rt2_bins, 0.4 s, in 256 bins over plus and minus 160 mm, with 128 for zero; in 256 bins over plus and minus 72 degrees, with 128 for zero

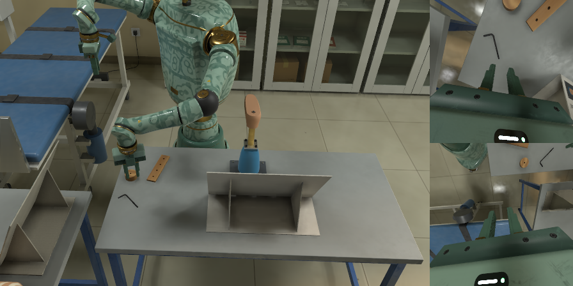R 487 -31 1148, 1 2 -100, 54 84 2, 26. L 558 303 876, -1 0 -100, -92 40 1, 27. Base. Camera 1002 1300 1868, -51 -60 -62, -77 64 1

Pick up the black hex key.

0 128 128 128 128 128 128 196 134 137 61 128 128 164 193 128 128 128
